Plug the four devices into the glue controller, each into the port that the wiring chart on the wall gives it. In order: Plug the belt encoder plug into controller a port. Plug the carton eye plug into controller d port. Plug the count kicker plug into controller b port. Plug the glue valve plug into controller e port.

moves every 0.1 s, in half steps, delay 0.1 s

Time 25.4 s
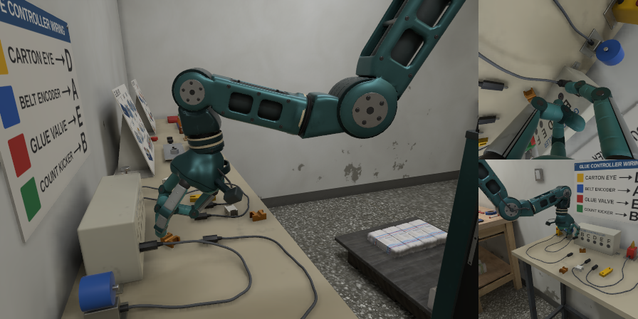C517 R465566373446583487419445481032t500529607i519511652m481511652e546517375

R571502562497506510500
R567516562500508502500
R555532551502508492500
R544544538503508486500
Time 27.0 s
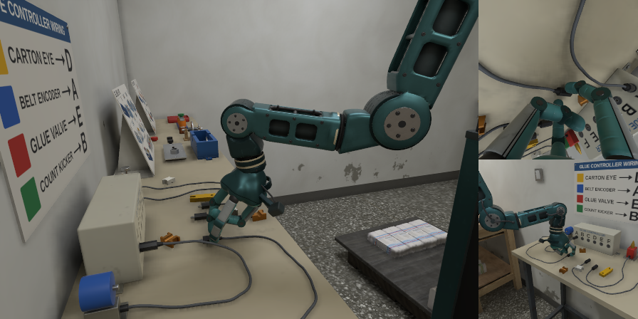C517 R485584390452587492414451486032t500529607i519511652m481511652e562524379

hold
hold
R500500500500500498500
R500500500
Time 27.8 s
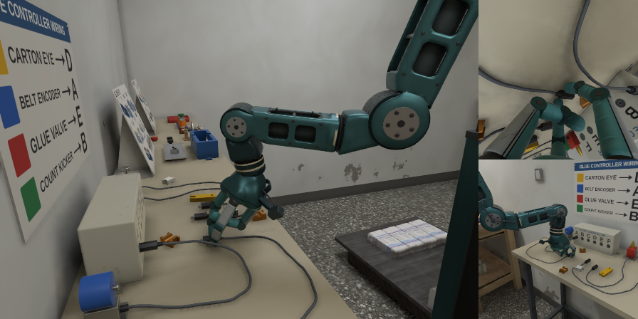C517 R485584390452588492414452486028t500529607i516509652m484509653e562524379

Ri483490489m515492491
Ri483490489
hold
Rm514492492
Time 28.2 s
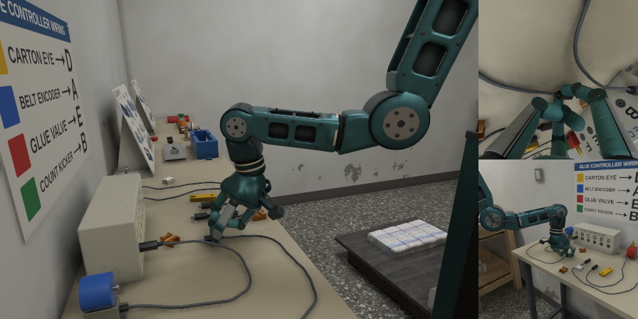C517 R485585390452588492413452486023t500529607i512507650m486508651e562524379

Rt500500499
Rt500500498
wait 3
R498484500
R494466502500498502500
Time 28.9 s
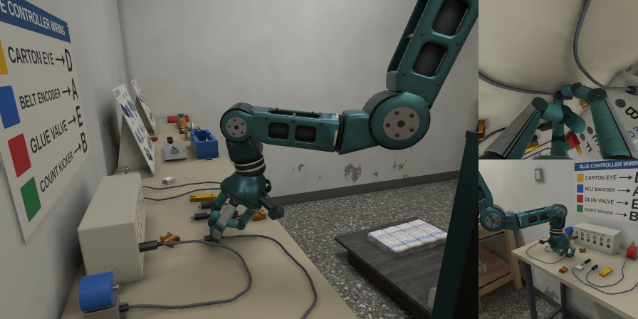C517 R485585390452588492413452486023t500529605i512507650m486508651e562524379

R486448505500496506500
R475438511500496508500
R455440522500494508500
R436452531498494506500
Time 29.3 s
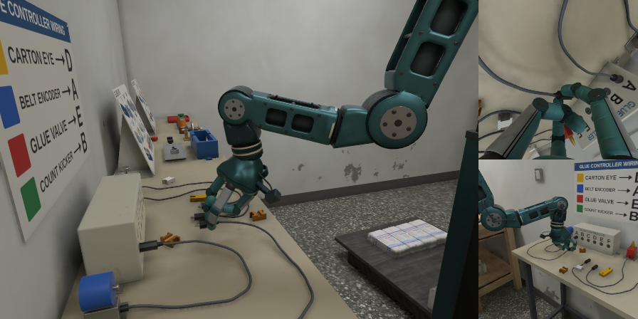C517 R482575391450586491416449485023t500529605i512507650m486508651e561523379

R424472536500494500500
R420492536502494492500
R427512526
R441524517500496498500
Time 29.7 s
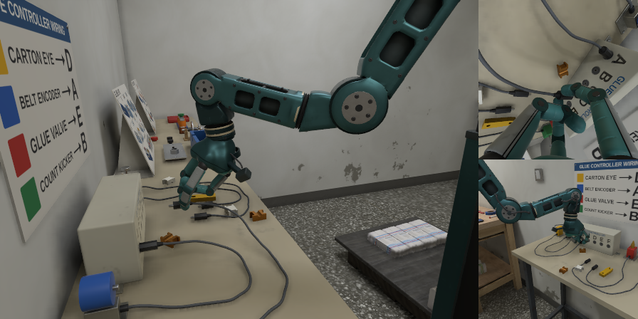C517 R467568398450586489416449481023t500529605i512507650m486508651e545516384

R464528506
R480522501
R492512498
hold
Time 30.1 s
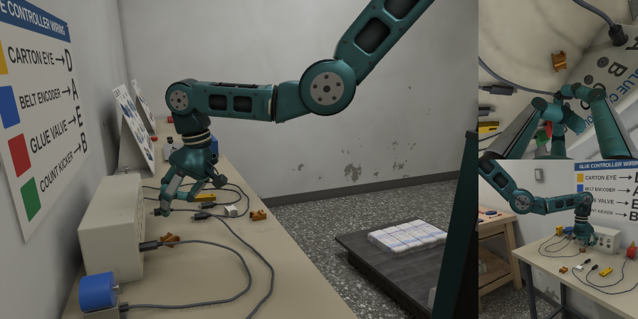C517 R458573400451586488416450479023t500529605i512507650m486508651e535510387

hold
hold
R494502498
R488502497
R484500497
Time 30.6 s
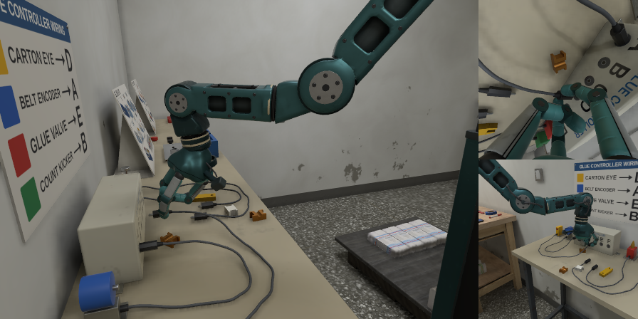C517 R457574400451586488416450479023t500529605i512507650m486508651e534509387

R486500497500502500500
R486500495
R486500495
R484500497
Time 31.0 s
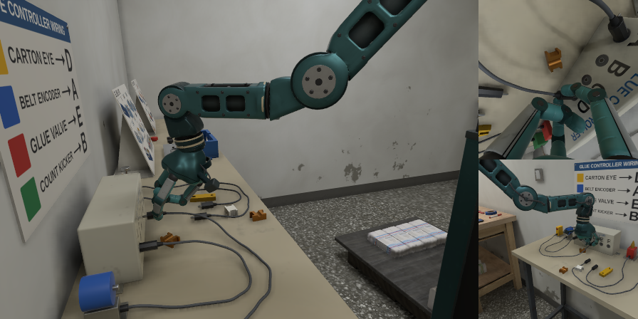C517 R454574399451586488416450480023t500529605i512507650m486508651e531507387

R482498495
R478498495
R476500493
R474500493
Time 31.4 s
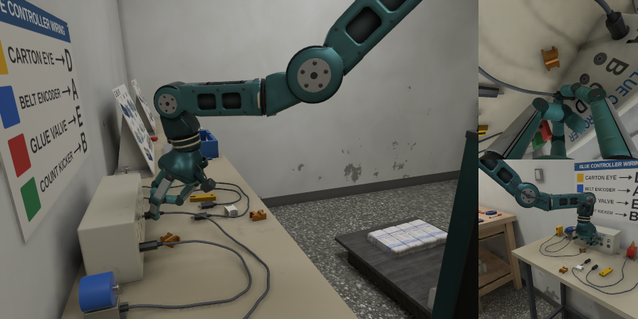C517 R453574399452587489415450480022t500529605i512507649m486508650e529505387

R472498493
hold
Rt500500501
R486498497t500500502
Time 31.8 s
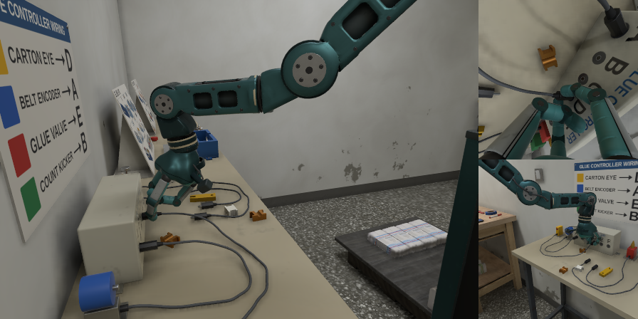C517 R452574398452587489415451481022t500529605i512507649m486508650e527503387

R494498500
R500498500
R504498500
hold
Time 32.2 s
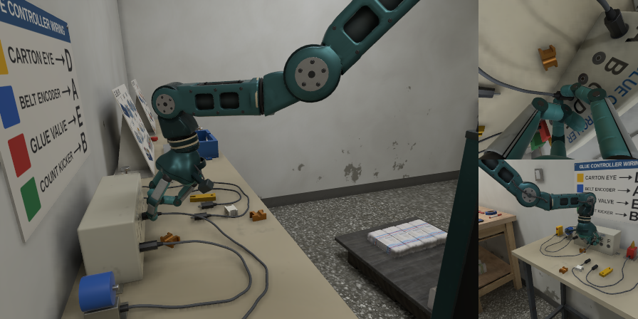C517 R452574398451586488416450480023t500529607i512507649m486508650e529505387

R502500500
hold
hold
hold
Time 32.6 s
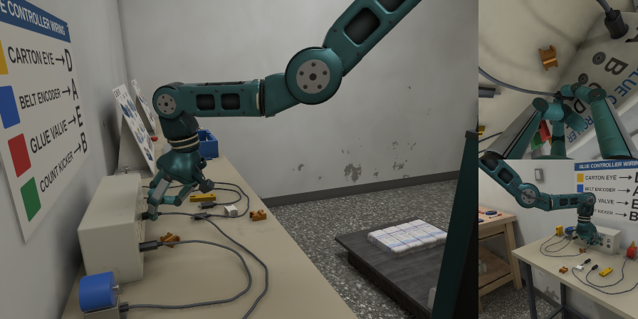C517 R452574398451586488416449480023t500529607i512507649m486508651e529505387

hold
hold
R504500500
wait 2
Ri501500498m497502499
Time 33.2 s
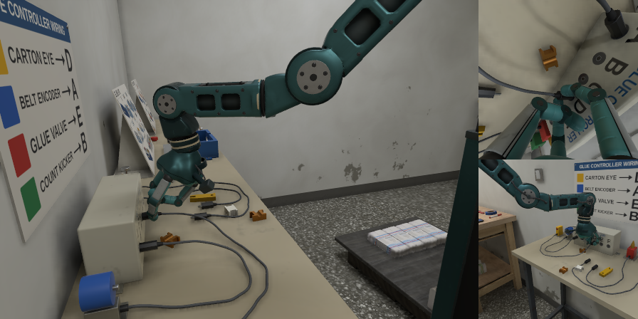C517 R452574398451586488416449480023t500529607i512507649m486508651e529505387

Rt500500498i508505498m491505499
Rm492505498
R500498502i508505498m491505499
Ri505503503m499501502
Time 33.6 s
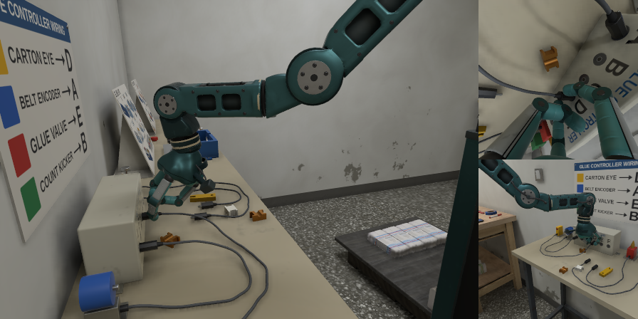C517 R453574398451586488416450480031t500529605i517510648m480512650e530506387

Rt500500501i501500504m502499503
Ri497498503m505497502
Ri497498502m504498501
Rt500500501i498499502
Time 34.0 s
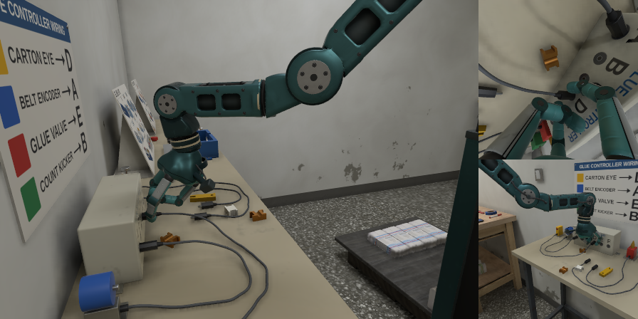C517 R453574399451586488416450480035t500529606i521512651m479512652e530505387

hold
hold
hold
hold
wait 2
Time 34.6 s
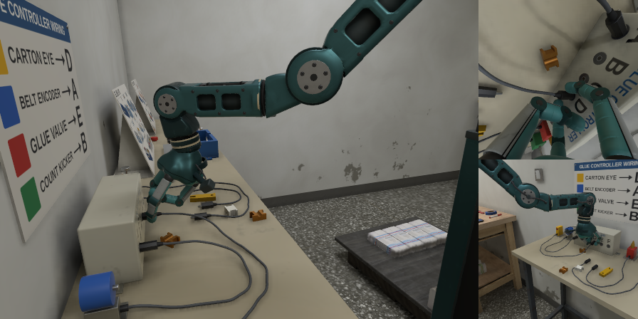C517 R453574398451586488416450480032t500529607i519511653m481511652e530505387

R498500498
hold
hold
hold
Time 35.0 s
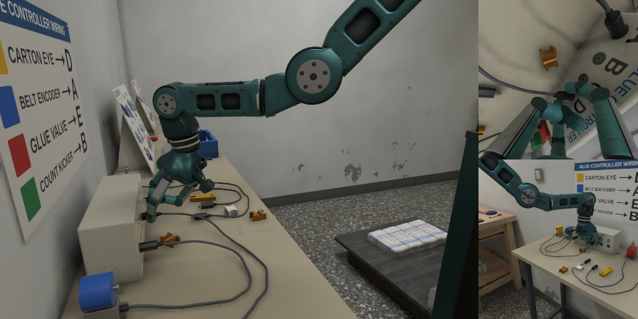C517 R452574398451586488416450480032t500529606i519511653m481511652e529505387

R506484502
R510470505
R520462509
R531462516
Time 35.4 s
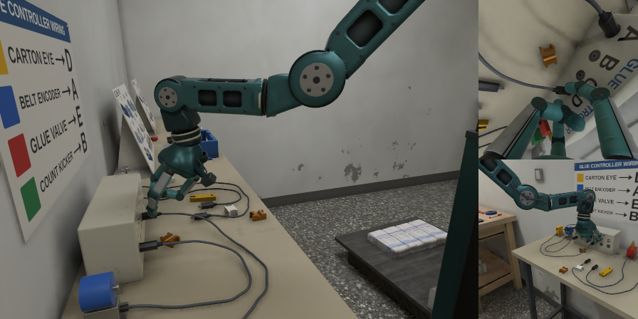C517 R454570399451586488416449480032t500529607i519511653m481511652e531506387

R548470531500502498500
R562482545500504498500
R569500554500504498500
R567516552500504498500
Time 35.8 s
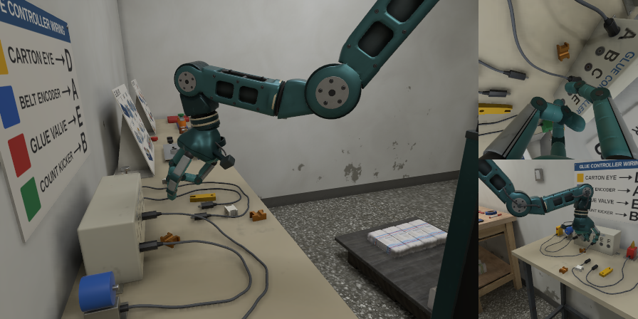C517 R465565407451587490415450482032t500529606i519511653m481511652e539512388

R558534543500504498500
R546546532
R531548520502502498500
R516538509
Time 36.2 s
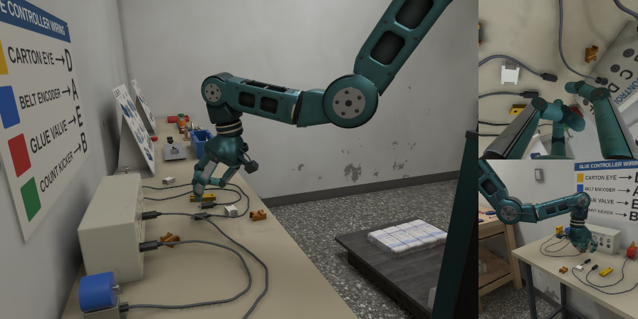C517 R476572415452587490414451483032t500529607i519511653m481511652e548517390

R508522502
hold
hold
hold
R498512500
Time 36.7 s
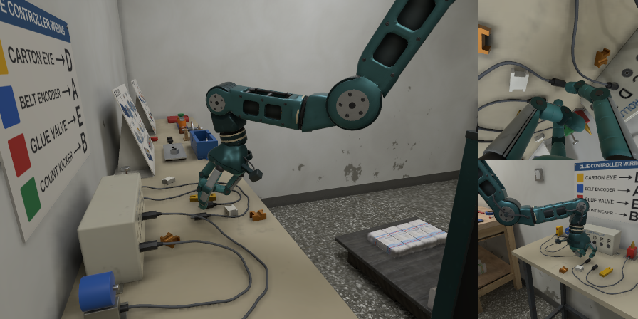C517 R477576416452588491414452483032t500529607i519511653m481511652e550518390

R498526500
R500534498
R500536500
R500526500
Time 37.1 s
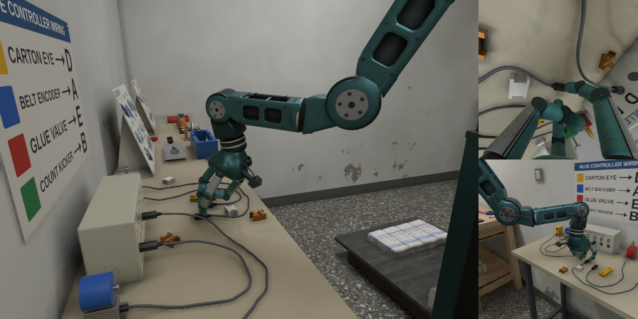C517 R477581416452588491414452483032t500529606i519511653m481511652e549517390

R500514500
hold
hold
hold
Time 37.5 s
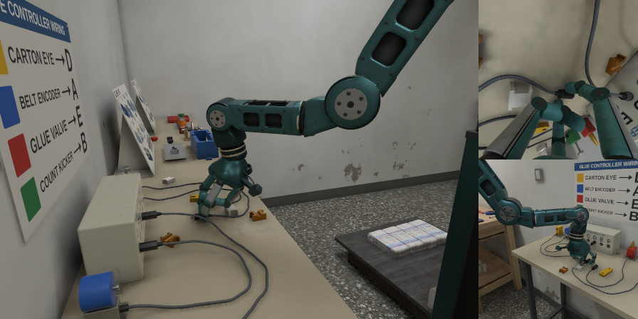C517 R477585416452588491414452483032t500529607i519511653m481511652e549517390

Ri487492497m512493498
Ri482490490m518490490
Rm518490490
Rm517490489
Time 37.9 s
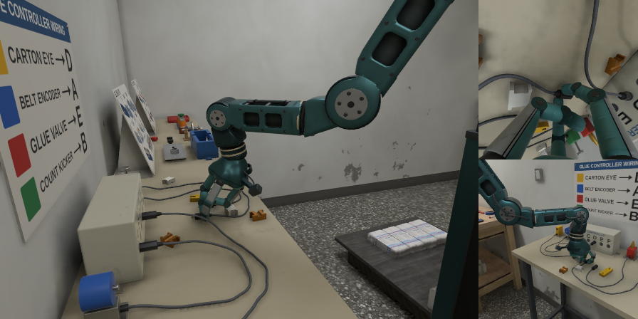C517 R477584416452588491414452483023t500529606i513508651m487508651e549517390

Rm517490489
Rm517490489
hold
Ri486492492m516491490
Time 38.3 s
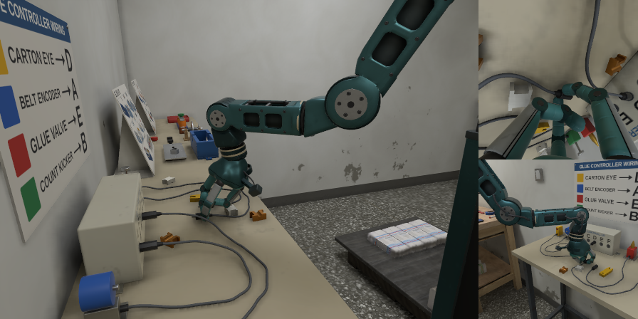C517 R477585416452588491414452483023t500529607i514508651m488507650e549517390

hold
hold
R500482500498500508500
R500462500497500516500
R503440510495498524500
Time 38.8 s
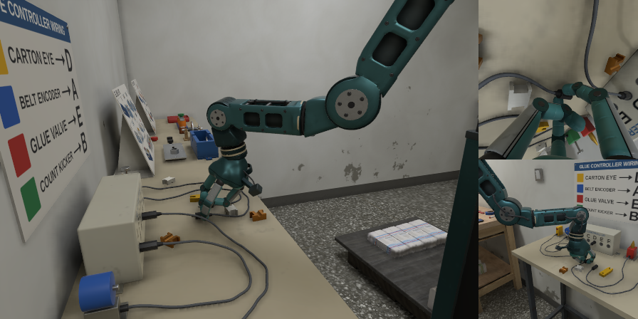C517 R477583416451586491415450484023t500529607i514508651m488507650e550518390

R507424524495498528500
R508416540494498532500
R507412550494498532500
R509412557494498530500
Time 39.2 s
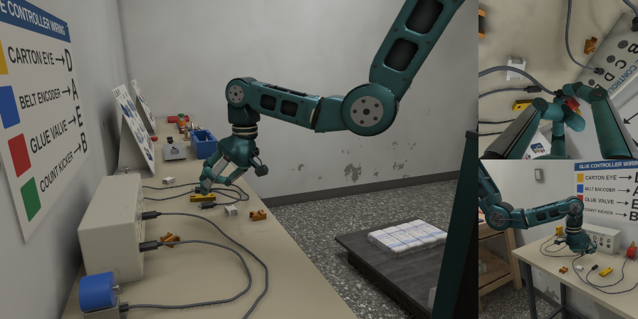C517 R478568420435575487427434485023t500529606i514508651m489507650e558521391

R509412555494498530500
R510408545492498530500
R510404531492498530500
R509400517494498532500
